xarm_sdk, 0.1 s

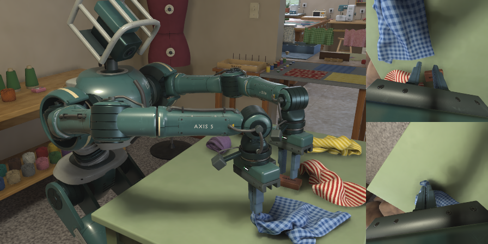R 603 -156 892, 6 4 -100, -85 52 -3, 1. L 610 58 885, 3 -2 -100, -93 36 -4, 28. Base. Camera 844 -821 1362, -52 78 -35, 84 55 -2
right.set_servo_cartesian([603.3, -155.7, 891.6, -178.3, 3.9, -121.2])
right.set_gripper_position(7)
left.set_servo_cartesian([610.2, 58.4, 885.2, -177.8, -0.5, -111.2])
left.set_gripper_position(219)
base.move(0.0, 0.0, 0.0)

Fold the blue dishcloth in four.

right.set_servo_cartesian([602.3, -158.6, 895.6, -177.4, 3.2, -111.1])
right.set_gripper_position(0)
left.set_servo_cartesian([614.1, 46.4, 872.2, -177.3, -0.3, -110.7])
